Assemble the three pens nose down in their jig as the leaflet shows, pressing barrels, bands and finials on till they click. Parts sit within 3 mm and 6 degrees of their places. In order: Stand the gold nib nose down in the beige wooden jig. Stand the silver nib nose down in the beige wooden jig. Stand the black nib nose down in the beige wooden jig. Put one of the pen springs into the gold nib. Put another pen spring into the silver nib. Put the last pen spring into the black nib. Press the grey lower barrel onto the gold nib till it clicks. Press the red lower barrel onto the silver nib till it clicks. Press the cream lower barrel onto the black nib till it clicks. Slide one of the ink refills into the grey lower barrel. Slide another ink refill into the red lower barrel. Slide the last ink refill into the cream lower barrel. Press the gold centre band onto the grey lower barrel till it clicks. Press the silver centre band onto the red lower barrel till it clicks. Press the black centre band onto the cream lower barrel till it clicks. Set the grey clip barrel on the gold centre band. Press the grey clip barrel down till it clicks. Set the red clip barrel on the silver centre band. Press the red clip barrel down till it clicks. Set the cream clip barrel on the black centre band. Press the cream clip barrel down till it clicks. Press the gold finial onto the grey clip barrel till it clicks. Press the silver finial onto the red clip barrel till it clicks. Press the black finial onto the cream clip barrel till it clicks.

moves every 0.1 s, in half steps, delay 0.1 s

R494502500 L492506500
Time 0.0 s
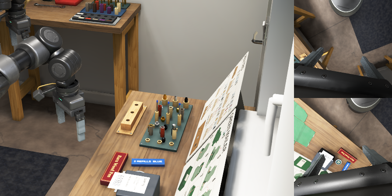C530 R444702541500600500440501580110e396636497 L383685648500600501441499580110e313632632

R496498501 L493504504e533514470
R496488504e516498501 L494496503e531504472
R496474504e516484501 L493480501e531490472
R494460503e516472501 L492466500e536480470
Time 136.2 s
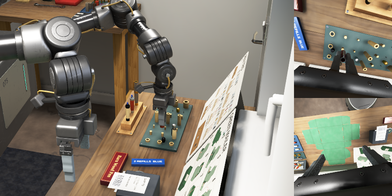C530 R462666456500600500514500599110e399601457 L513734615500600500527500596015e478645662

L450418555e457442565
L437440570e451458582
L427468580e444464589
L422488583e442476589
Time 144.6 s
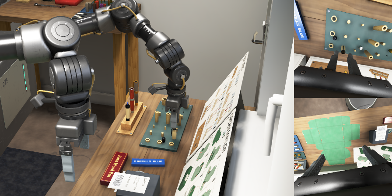C530 R462666456500600500514500599110e399601457 L526743610500600500529500596027e482651648

L500540500e508538503
L499538501
L499530501
L500518500
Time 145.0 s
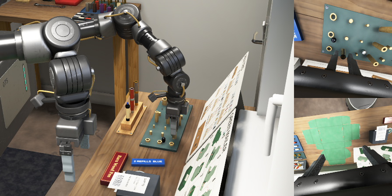C530 R462666456500600500514500599110e399601457 L526751611500600500527500596027e483658649

L500508500
hold
L500500500
L500500500500498500473
hold
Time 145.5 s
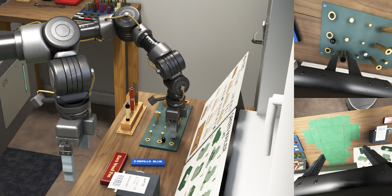C530 R462666456500600500514500599110e399601457 L526752611500600500527500596027e483658649

hold
hold
hold
hold
L500490500
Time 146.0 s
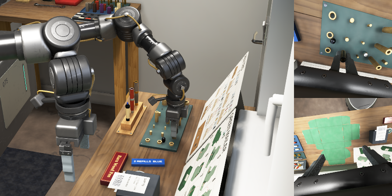C530 R462666456500600500514500599110e399601457 L526752610500600500526500597015e483658649

L500470500
L499442501
L493418504
L473412513
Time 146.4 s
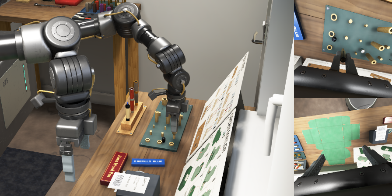C530 R462666456500600500514500599110e399601457 L525740611501600500526500597015e482652650

L440424525e473440558
L415442539e466448585
L401458545e463462590
L396466549e461472589
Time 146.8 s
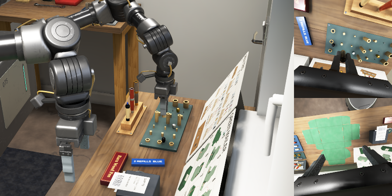C530 R462666456500600500514500599110e399601457 L508729619501600500526500597015e476642665

L395470548e456466580
L397470546e450458572
L399474543e450464566
L415482536
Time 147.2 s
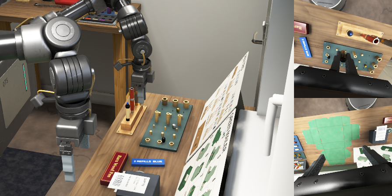C530 R462666456500600500514500599110e399601457 L489723628501600500526500597015e466635680

L438498528
L465506515
L486506506
hold
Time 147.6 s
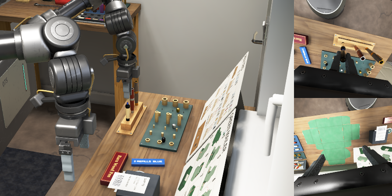C530 R462666456500600500514500599110e399601457 L482723631500600500526500597015e463634686

hold
hold
L500512500
L501524501500502500500
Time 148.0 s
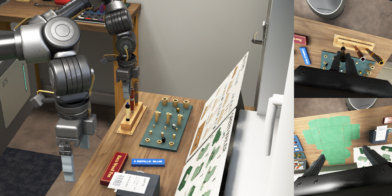C530 R462666456500600500514500599110e399601457 L482725630500600500526500597015e463635686

L501526501
L500520500
L500514500
L500514500
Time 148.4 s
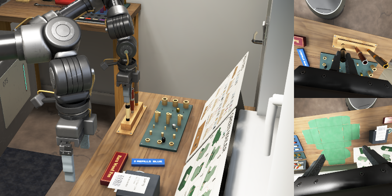C530 R462666456500600500514500599110e399601457 L482728630500600500527500596015e465638685

hold
hold
hold
L499506501
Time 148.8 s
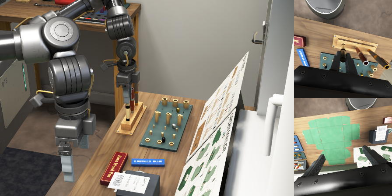C530 R462666456500600500514500599110e399601457 L482728630501600500527500596015e465638685

L499504501
L499502501
L499500501499500501510
hold
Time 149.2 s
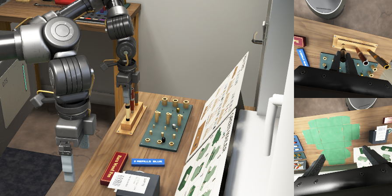C530 R462666456500600500514500599110e399601457 L482728630500600500527500596015e465638686

L500500500500500500500
L500500500
L500496500
L500484500
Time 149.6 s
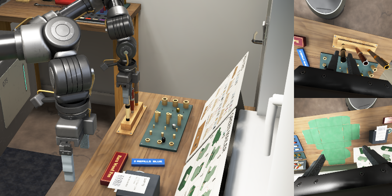C530 R462666456500600500514500599110e399601457 L482728630500600500527500596025e465638686

L500470500
L499462501e484472499
L499464501
L500476500
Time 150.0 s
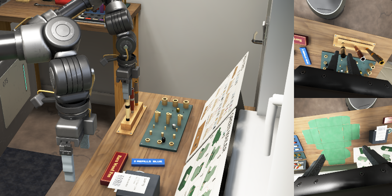C530 R462666456500600500514500599110e399601457 L482722631500600500527500596025e462633686

hold
L500498500
hold
L500500500500500500475
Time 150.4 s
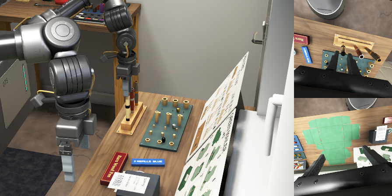C530 R462666456500600500514500599110e399601457 L482720631500600500527500596025e462633686

hold
hold
hold
hold
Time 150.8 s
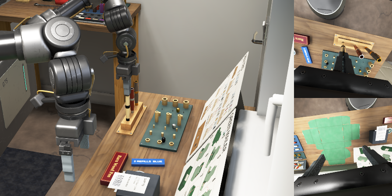C530 R462666456500600500514500599110e399601457 L482720631500600500527500596000e462633686

hold
L500502500
L500508500
L499514501
L499518501
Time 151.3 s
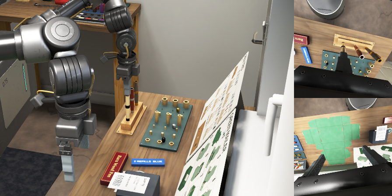C530 R462666456500600500514500599110e399601457 L482722631500600500527500596000e462634686

L500518503
L500524503
L501524504
hold
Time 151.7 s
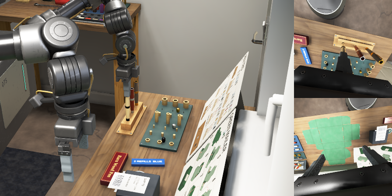C530 R461666456500600500514500599110e399601457 L482723630501600500527500596000e463634686

hold
hold
L501508501
L503496503501500501510
L511484506500500500507
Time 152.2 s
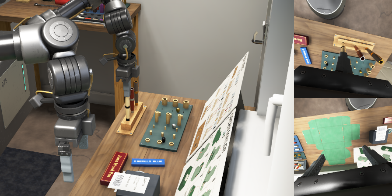C530 R462666456500600500514500599110e399601457 L482722631500600500527500596000e463634686

L523476511500500500510
L547476524
L569482539500498500510e497496503
L589490547e501500499
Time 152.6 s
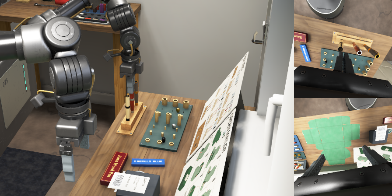C530 R462666456500600500514500599110e399601457 L491718635500600500527500596014e461633687

L596496551500500500503e509504492
L597502553e516508482
L594504550501500499504
L589514547
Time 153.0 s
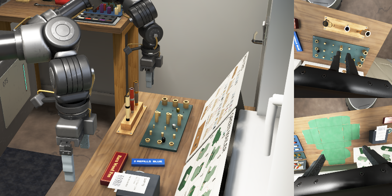C530 R462666456500600500514500599110e399601457 L508718644499600499526501596021e464634684

L586526544501498499503
L578544541
L568556537
L552568527
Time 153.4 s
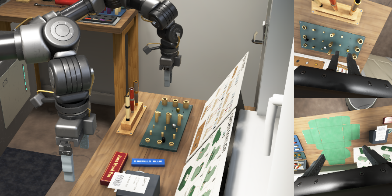C530 R462666456500600500514500599110e399601457 L526725654499600500526501597024e471641677

L538574519
L525580511
L516578507
L507564504
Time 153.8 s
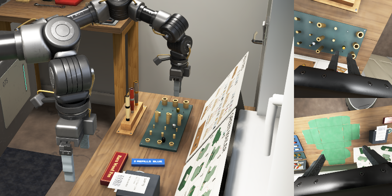C530 R462666456500600500514500599110e399601457 L532741657500600500526500597024e475652674

L503546503
L500524500
hold
hold
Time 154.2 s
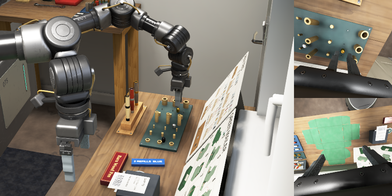C530 R462666456500600500514500599110e399601457 L532747657500600500526500597024e476656675

hold
hold
L501514501
L500530500e503528506
L499538501e504540507
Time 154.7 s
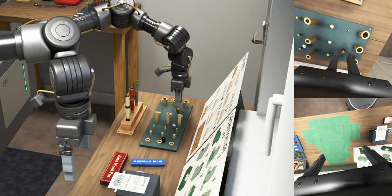C530 R462666456500600500514500599110e399601457 L532749657500600500526500597024e477658675

L499532501
L500522500
hold
hold
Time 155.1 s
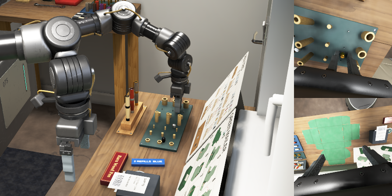C530 R462666456500600500514500599110e399601457 L532754657500600500526500597024e477663675

hold
L500500500500500500476
hold
hold
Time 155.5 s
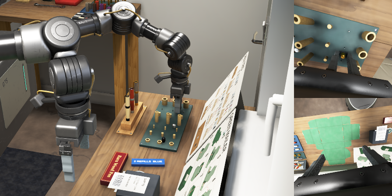C530 R462666456500600500514500599110e399601457 L532754657500600500526500597020e477663675

hold
hold
hold
L500490500
L500472500
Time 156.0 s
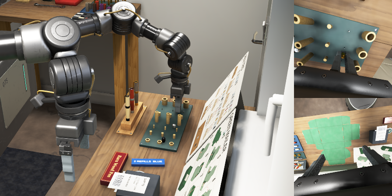C530 R462666456500600500514500599110e399601457 L532754657500600500526500597013e477662675

L497444500
L493418501
L477404503
L455404503
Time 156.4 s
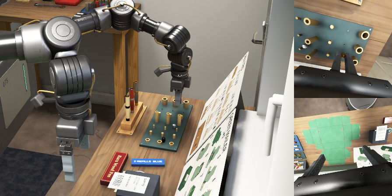C530 R462666456500600500514500599110e399601457 L531742657500600500526500597013e475654678

L429418505e452434553
L411436507e440438565
L397448507e436450569
L394454507e433454563
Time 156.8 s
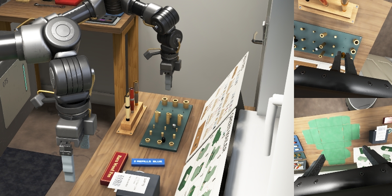C530 R462666456500600500514500599110e399601457 L517726658501600500526500597013e464642690

L394456507e435460556
L400462507e438470551
L415472505e446474539
L438488502e462480527
